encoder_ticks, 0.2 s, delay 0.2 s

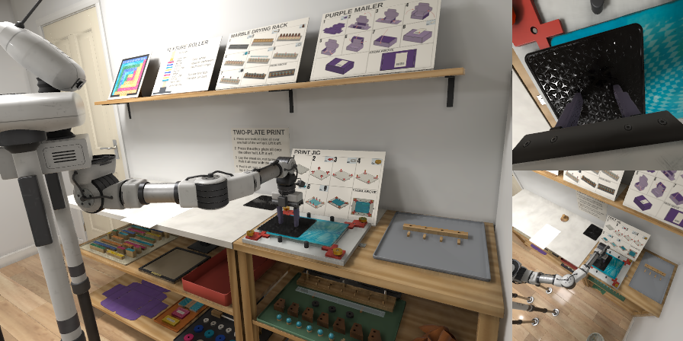R joints 40 89 -89 70 89 -90 -1, 868 -58 841, 0 0 -100, 51 -86 0, 57. Torso joints 592. Base. Camera 294 -1058 1326, 40 89 -23, 90 -43 -7
2507,3057,1030,2844,3056,1026,2040,57,592,0,0,2048

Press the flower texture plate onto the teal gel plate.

2505,3049,1027,2841,3050,1032,2039,57,592,0,0,2048
